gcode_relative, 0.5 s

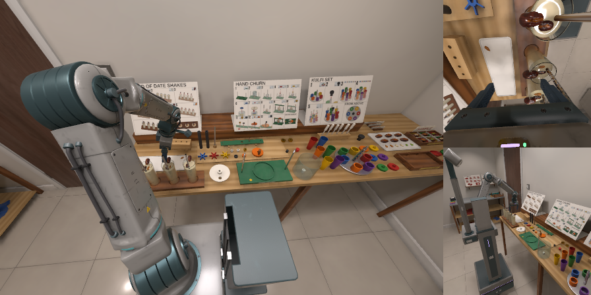R 143 -448 183, 29 1 -96, 0 100 1, 100. Base. Head -95 47. Camera -83 71 736, -6 -69 -73, -100 8 0

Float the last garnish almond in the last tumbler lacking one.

G91 G1 X0.2 Y3.0 Z-24.4 A0.0 B0.0 C-0.3 S100.1
